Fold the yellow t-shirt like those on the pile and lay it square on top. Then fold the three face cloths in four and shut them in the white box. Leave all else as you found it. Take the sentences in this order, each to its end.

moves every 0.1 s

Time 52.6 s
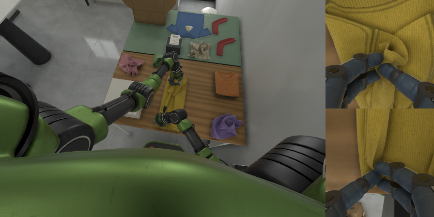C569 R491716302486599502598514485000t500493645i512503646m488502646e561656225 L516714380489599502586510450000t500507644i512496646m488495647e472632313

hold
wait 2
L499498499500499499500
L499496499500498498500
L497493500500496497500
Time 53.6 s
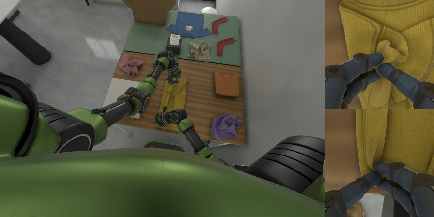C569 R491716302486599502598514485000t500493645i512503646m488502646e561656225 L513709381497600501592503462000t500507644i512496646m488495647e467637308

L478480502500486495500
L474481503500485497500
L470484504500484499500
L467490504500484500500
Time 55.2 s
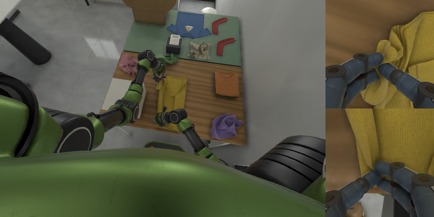C569 R491716302486599502598514485000t500493645i512503646m488502646e561656225 L490706384500600501600500503000t500506644i512496646m488495647e453646298

L522492496500511500500
L525493496500512501500
L526496495500512502500
L525497495500513503500
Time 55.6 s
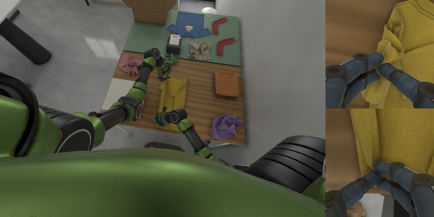C569 R491716302486599502598514485000t500493645i512503646m488502646e561656225 L499704383499600501599501488000t500506644i512496646m488495647e457644301

L525499495500513503500
L524502495500512504500
L523506496500511505500
L520511496500511505500
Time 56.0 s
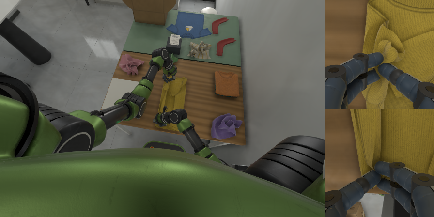C569 R491716302486599502598514485000t500493645i512503646m488502646e561656225 L507705382493600501596507473000t500506644i512496646m488495647e462641304

L518513497500512505500
L515515497500512504500
L514515497500512504500
L510513498499511503500
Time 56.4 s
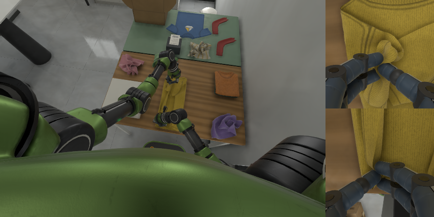C569 R491716302486599502598514485000t500493645i512503646m488502646e561656225 L512711381488599502591512460000t500506644i512496646m488495647e467637308

L507512498499509502500
L505508499500506501500
L503505499500504501500
L501502499
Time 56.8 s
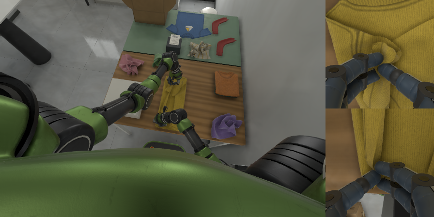C569 R491716302486599502598514485000t500493645i512503646m488502646e561656225 L514714381486599503587513453000t500506644i512496646m488495647e471633311

hold
hold
hold
R499499499500500497500t500527483i500480488m500480488 L499500499500500497500t500475484i500520488m500521488
R499499499500500495500t500511492i500496495m500496495 L499500499499500495500t500491494i500505495m500506495
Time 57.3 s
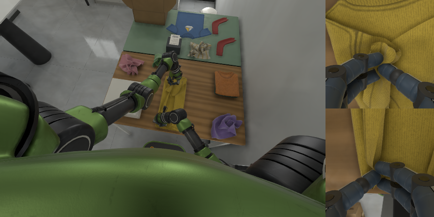C569 R491715302488599502598512485000t500493645i512503646m488503646e561656225 L514714381488599502587512452000t500507644i512496646m488495647e471633312

R498499500499500493500t500491499i500514499m500514499 L498501499499500493500t500510500i500488499m500488499
R498500500499500492500t500483500i500518500m500518500 L498501499499500492500t500518501i500482500m500482500
R498500499499500492500t500480502i500520501m500521501 L499501499499500492500t500520502i500481501m500481500
R499499499499500493500t500487502i500513502m500513502 L499500499499500493500t500516502i500488502m500488501
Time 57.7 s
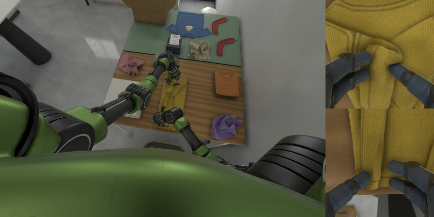C569 R491716302497600501599503485027t500477645i512521646m488521646e560657228 L514714381497600501588503452027t500523645i512479646m488479646e468634311

R500499499499500495500t500496501i500505501m500506501 L500500499499500495500t500505501i500495501m500495501
R503499499m500501500 L502500497t500500501
R506500498m500499500 L506499496t500495499i500503499m500502500
R509499498 L509499494t500490497i500508498m500507498
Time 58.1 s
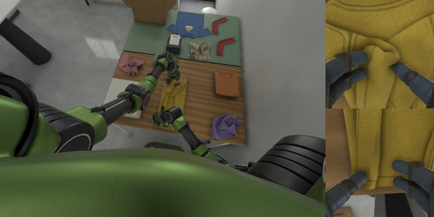C569 R492715302500600500599500485031t500476646i512523647m488523646e559657229 L515715380500600500588500452030t500524645i512477646m488477647e467634311

R513500497 L513499492t500488496i500510497m500510497
R515500496 L515499491t500493498i500506499m500506499
R517500496 L516499490t500506502i500495501m500496501
R517499497 L516499490
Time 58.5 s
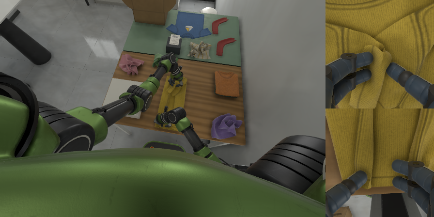C569 R498715301500600500599500485031t500476646i512523647m488523647e560656226 L520715377500600500588500452020t500519644i512482645m488481646e469635310

R517497497 L516498489
R516494497 L516496490i500497501
R511491497 L514494491
R506489498 L510491493
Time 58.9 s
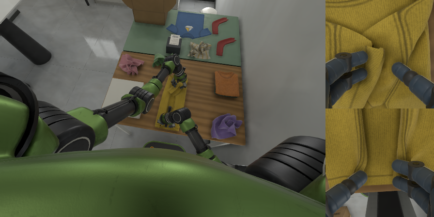C569 R503713300500600500599500485030t500476646i512523647m488523647e561656222 L526713374500600500588500452029t500524645i512477647m488477646e471635308

R502487499 L505488495
R501486500 L502486497
R501484500 L501484498
R501482500 L501482499
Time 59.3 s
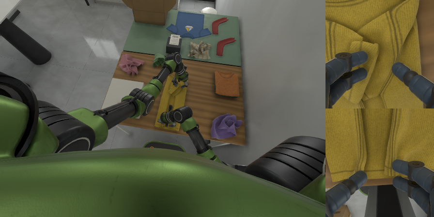C569 R503708301500600500599500485030t500476646i512523647m488523647e561656222 L527708373500600500588500452029t500524645i512477647m488477646e471637306

R500480500 L500480499
R500480500 L500478499
R500481500 L499479498
R500484499 L499482498
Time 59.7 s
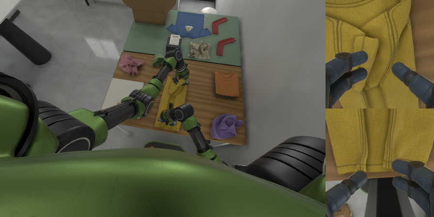C569 R503702301500600500599500485030t500476646i512523647m488523647e561656222 L527701373500600500588500452029t500524645i512477647m488477646e471638305

R500488500 L499487499
R500492499 L500491500
R500495500 L500495500
L500497499
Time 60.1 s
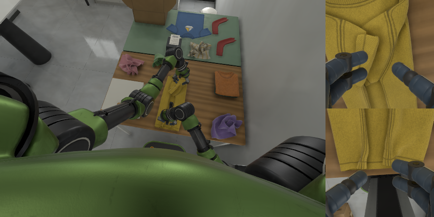C569 R504699301500600500599500485030t500476646i512523647m488523647e561656223 L527699373500600500588500452029t500524645i512477647m488477646e471638305

hold
hold
hold
R501500500500499500500 L498500499500499500500
R505500502501498500500 L496501499501497501500
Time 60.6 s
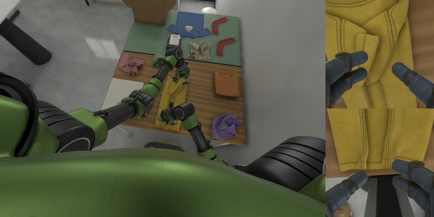C569 R504699301500600500599500485030t500476646i512523647m488523647e561656223 L527699373500600500588500453029t500524645i512477647m488477646e471638305

R510500506501496501500 L493502497501494502500
R516500509502494502500 L490503496501491503500
R522500514503492502500 L486505494500488504500
R527500518504490503500 L482506493500485505500
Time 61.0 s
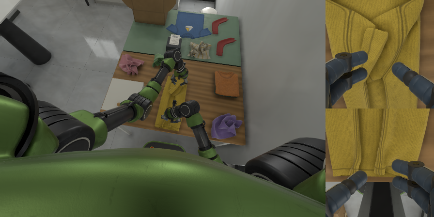C569 R510699305498600503600502493030t500476646i512523647m488523647e559656222 L523700372496600500593504463029t500524645i512477647m488477646e469641302

R529500521505489503500 L481506492501483505500
R529499521506489503500 L480506491501482504500
R528499520507489503500 L481505491501482504500
R526498519508489502500 L481504490501482503500
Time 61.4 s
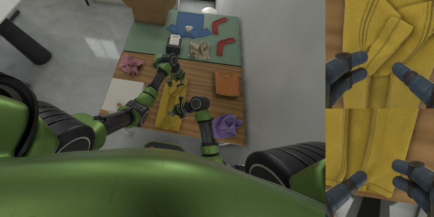C569 R520699313492599509600507507030t500476646i512523647m488523647e555657224 L516702369491600500598509484029t500524645i512477647m488477646e465645296

R523499519508489502500 L482502490501482503500
R520499518508488501500 L482502489501482502500
R516499517508488501500 L483501489501482502500
R513499516508487500500 L483501488501482501500
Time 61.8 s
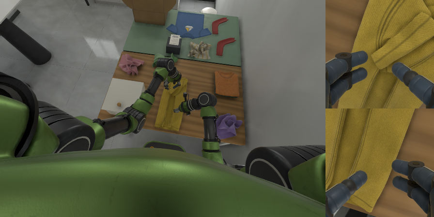C569 R527699320488598518597508522030t500476646i512523647m488523647e553657228 L510703366489599498599511506029t500524645i512477647m488477646e461649289

R510499515508486499500 L484499488502482501500
R507499516508486499500 L484499488502482500500
R506499516508486498500 L485498488502483499500
R506500517508487498500 L485497487501483499500
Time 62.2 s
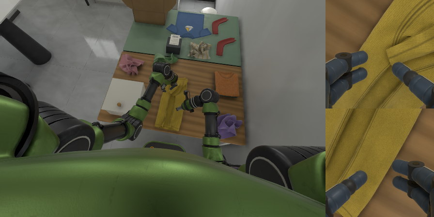C569 R530698326486596525592504539030t500476646i512523647m488523647e553657233 L505703362490599498596510528029t500524645i512477647m488477646e457653281

R507499519507487497500 L486496487502483499500
R509499520507488496500 L487495487502482498500
R510499522507488495500 L487495487502482497500
R511499522506489494500 L487494487502483497500
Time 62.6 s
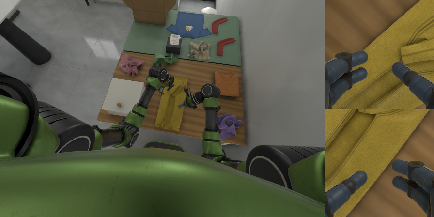C569 R533698333486594531585496553030t500476646i512523647m488523647e553658239 L500701357493600498587507548029t500524645i512477647m488477646e453655273

R512499523506490493500 L488493487502483497500
R513498524505491493500 L489492488502484496500
R512498522505493493500 L490492489502485496500
R511498519504494494500 L491493491502488496500
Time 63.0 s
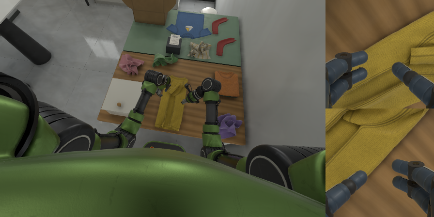C569 R538698342490593536578485561030t500476646i512523647m488523647e553657247 L497699354498600499577502564029t500524645i512477647m488477646e449657266

R508498513502496495500 L494494493502492498500
R506499508501498497500 L496496495501495499500
hold
R501499501501500499500
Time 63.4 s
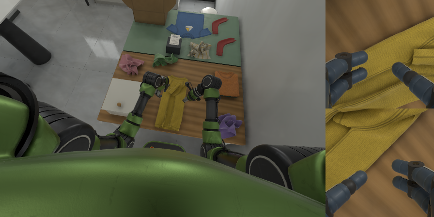C569 R540698345492593536576482563030t500476646i512523647m488523647e553657251 L495698352500600500573500569029t500524645i512477647m488477646e447657262

hold
hold
hold
B503499500
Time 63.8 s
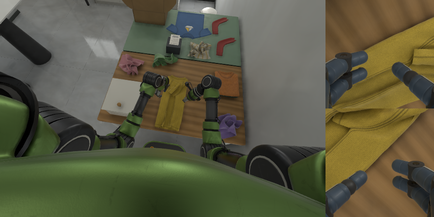C569 R540698345493593537576481563030t500476646i512523647m488523647e553657250 L495698352499600500573500569029t500524645i512477647m488477646e447657262

B512498500
B524496499
B535494499
B544493499
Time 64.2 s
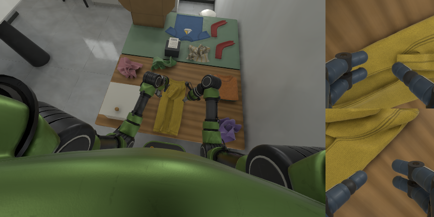C569 R546693350493592537576481562030t500476646i512523647m488523647e557653254 L501693357500600500574500568029t500524645i512477647m488477646e452653267

B551492499
B554491499
B552491499
B547492499
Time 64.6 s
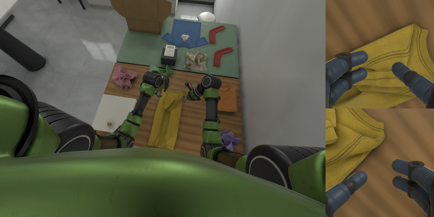C569 R545698351493593537576481562030t500476646i512523647m488523647e557657253 L500698358499600500573501568029t500524645i512477647m488477646e451657266

B540493499
B531495500
B519497500
hold
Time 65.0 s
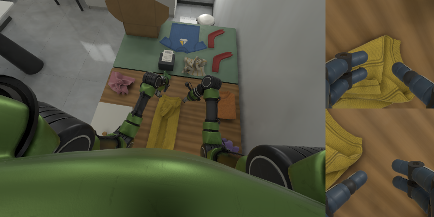C570 R544693346493593537576481562030t500476646i512523647m488523647e557652250 L500693353499600500573501568029t500524645i512477647m488477646e451653262

hold
hold
hold
hold
